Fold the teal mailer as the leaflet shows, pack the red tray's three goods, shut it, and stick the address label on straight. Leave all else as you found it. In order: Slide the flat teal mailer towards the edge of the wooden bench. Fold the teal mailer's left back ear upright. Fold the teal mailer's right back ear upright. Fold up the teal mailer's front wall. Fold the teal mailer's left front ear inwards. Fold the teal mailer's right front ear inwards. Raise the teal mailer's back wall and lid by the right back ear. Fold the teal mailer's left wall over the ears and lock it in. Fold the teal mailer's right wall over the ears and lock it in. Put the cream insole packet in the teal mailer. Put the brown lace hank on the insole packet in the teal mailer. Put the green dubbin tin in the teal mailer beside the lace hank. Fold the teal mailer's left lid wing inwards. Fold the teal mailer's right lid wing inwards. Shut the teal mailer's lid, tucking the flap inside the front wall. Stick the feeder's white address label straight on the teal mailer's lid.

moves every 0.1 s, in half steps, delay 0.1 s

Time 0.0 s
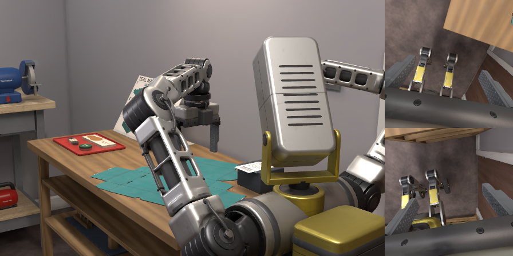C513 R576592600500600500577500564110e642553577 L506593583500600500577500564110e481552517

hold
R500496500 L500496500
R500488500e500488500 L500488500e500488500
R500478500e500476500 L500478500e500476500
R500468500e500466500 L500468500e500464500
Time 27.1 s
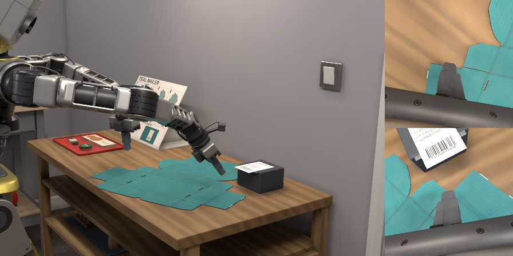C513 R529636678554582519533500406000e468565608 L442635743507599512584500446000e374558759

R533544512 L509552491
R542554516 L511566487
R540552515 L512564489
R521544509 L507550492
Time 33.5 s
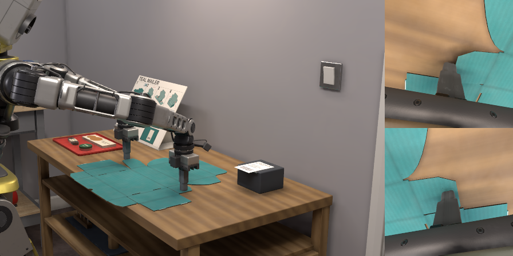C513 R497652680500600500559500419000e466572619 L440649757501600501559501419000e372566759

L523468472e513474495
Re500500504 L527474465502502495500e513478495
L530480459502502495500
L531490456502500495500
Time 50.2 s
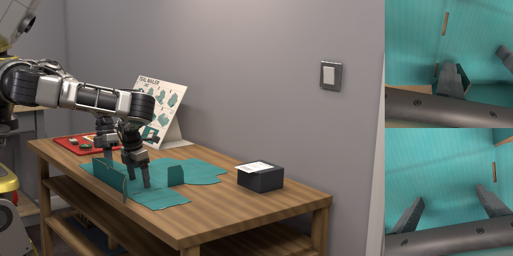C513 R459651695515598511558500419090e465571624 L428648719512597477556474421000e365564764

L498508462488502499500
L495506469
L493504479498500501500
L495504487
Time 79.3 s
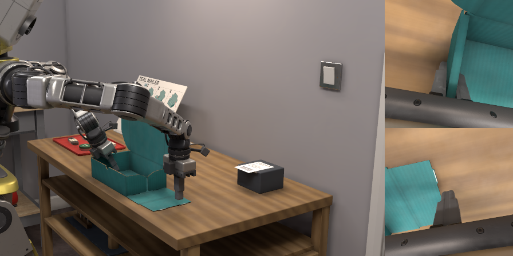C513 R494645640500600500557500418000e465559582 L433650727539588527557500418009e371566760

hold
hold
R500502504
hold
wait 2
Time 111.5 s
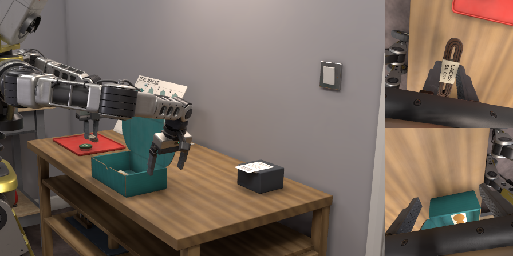C513 R482624647480594528419500441100e458557572 L406628757494599509584500554025e344556777

L563496410499498498500
L564496411499498498500
L563496410
L563496410499498498500
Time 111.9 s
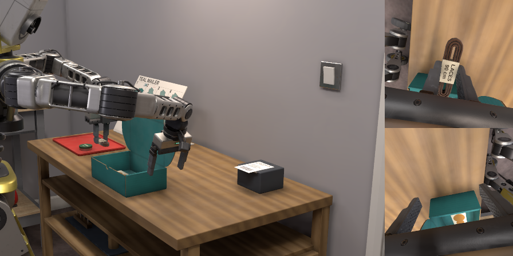C513 R483624647480594528419500441100e458557572 L419627737494599509583500556025e365556774

L563496410
L561500411500498500500
L558516417500498500500
L550538428
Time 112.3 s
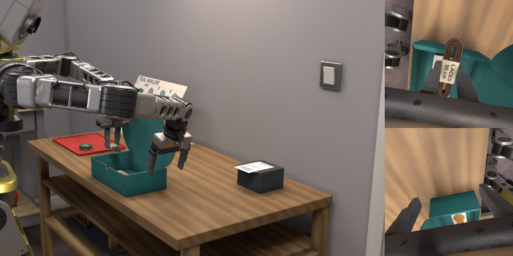C513 R483624647480594528419500441100e458557572 L431626720494599509582500557025e386558763

L531570456
L512592484e516542475
L502580499
L499550503
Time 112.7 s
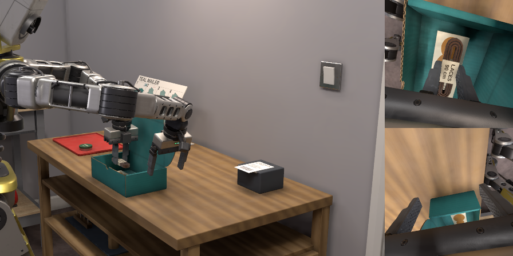C513 R483624647480594528419500441100e458557572 L440640708493599509582501558025e395565753

L498528501
L500518500500500500518
hold
hold
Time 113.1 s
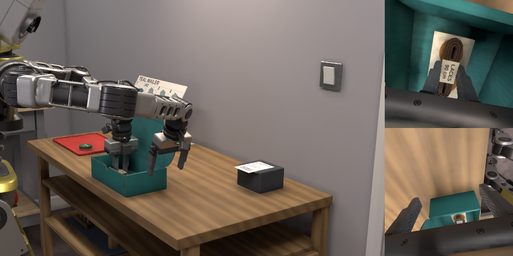C513 R482624647480594528419500441100e458557572 L440648708494599509582500558030e396569752

hold
hold
hold
L500466500
L499432503500500500535
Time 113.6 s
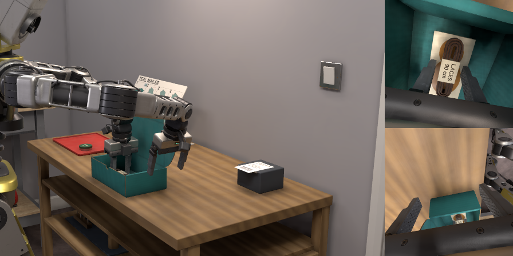C513 R483624647480594528419500441100e458557572 L439648708493599509582501558043e396569752

L494408510499500498500
L485408522
L468436551496500497500
L451472578494500497500
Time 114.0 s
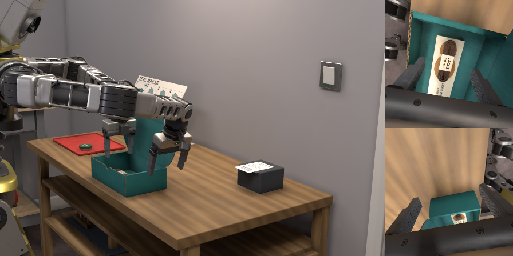C513 R483624647480594528419500441100e458557572 L437629711495600508582500557078e393560757

L443494592494500497500
L441498593494500497500
L441500593495500498500
L441502593494500497500
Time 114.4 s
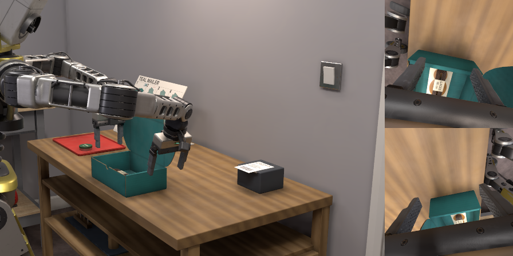C513 R482624647480594528419500441100e458557572 L427627728498600504582500557078e373558770

L441504593494500497500e389494530
L441502593494500497500e397490519
L445502596494500497500
L450504597
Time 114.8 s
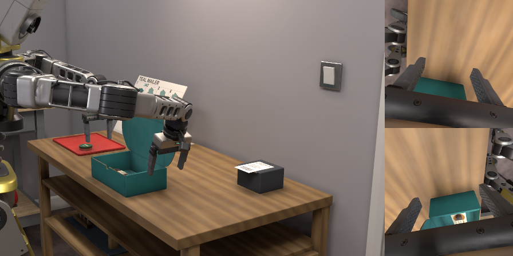C513 R482624647480594528419500441100e458557572 L413627750501600498582500557078e349557777

L456508601496498497500
L463510604496500497500
L468512606496500497500
L471514606495500496500
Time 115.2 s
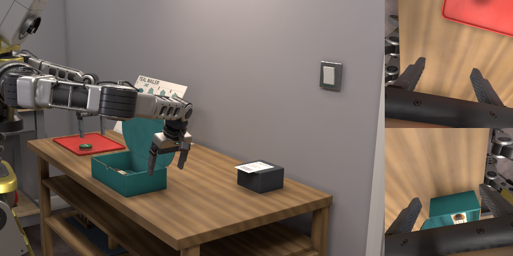C513 R482624647480594528419500441100e458557572 L404629772504600495582500558078e333557777

L471514606496500497500
L473512598496500497500e498494501
L485508560e503492501
L496502522e502500499
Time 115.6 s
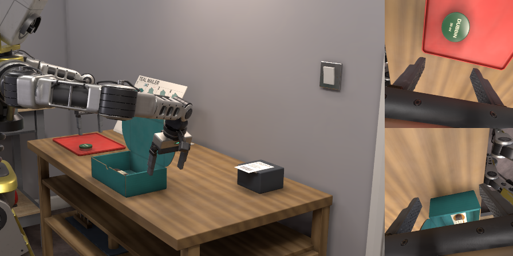C513 R482624647480594528419500441100e458557572 L398632792506599491582500558078e329557776

hold
hold
L485522515500500500494
L471544531
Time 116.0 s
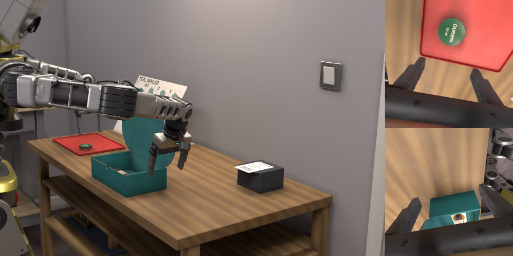C513 R482624647480594528419500441100e458557572 L398632795506599491582500558078e329557776

L466556539
L470554537
L480552522
L493550508
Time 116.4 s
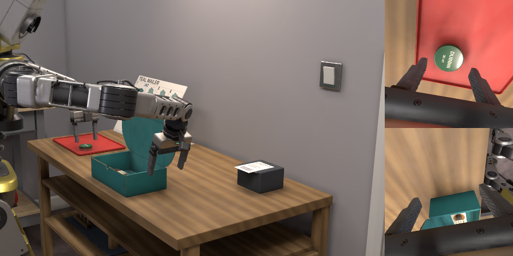C513 R482624647480594528419500441100e458557572 L391644803506599491582500558072e329559776

L500538500
L502524499
L500510500
hold
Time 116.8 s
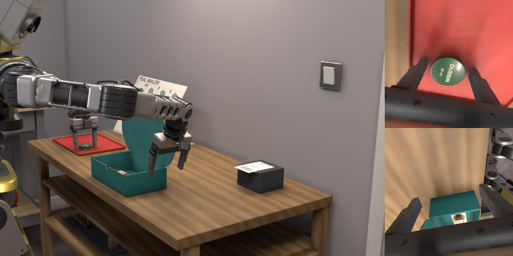C513 R482624647480594528419500441100e458557572 L391651803506599491582500558072e332562777

L500500500
L500500500500500500474
hold
hold
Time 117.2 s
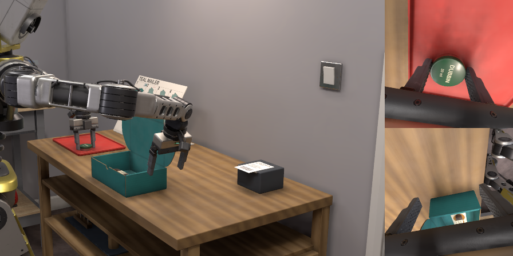C513 R483624647480594528419500441100e458557572 L391651803506599491582500558058e332562777

hold
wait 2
L505458488500500500490
L510420472
L519422442
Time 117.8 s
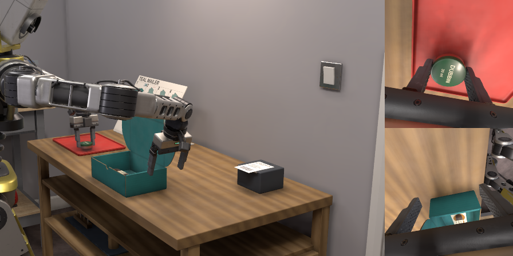C513 R483624648480594528419500441100e458557572 L392645801506599491582500558054e331561776

L526450413
L530468400
L531472397
L533472396e516492505
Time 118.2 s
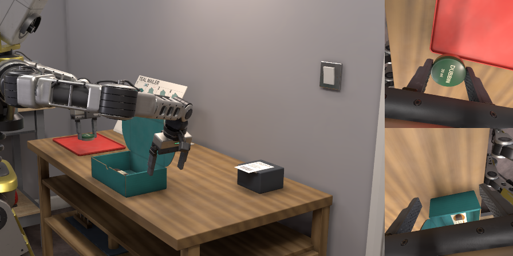C513 R483624647480594528419500441100e458557572 L396635786506599492582500558054e326558776

L535474395e528490505
L538476398
L541480399
L549486401
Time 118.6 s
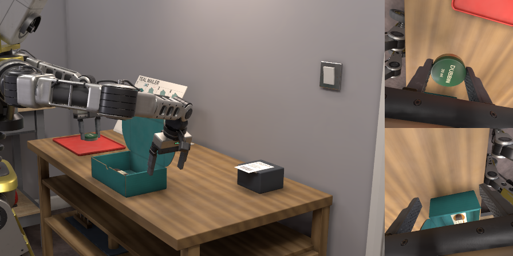C513 R482624647480594528419500441100e458556572 L405629761506599492582500558054e331557777

L555492404
L562494408
L565496409e599502490
L565496409e602502482
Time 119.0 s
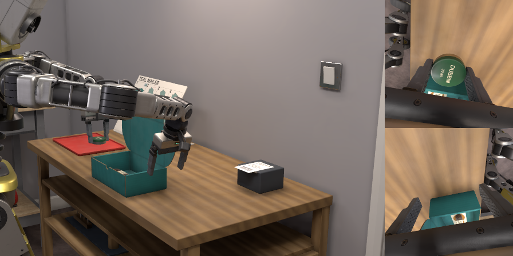C513 R482624647480594528419500441100e458557572 L417627741506599491582500558054e348558777

L565496409e601504473
L565498409e600502467
L565498409
L563496410
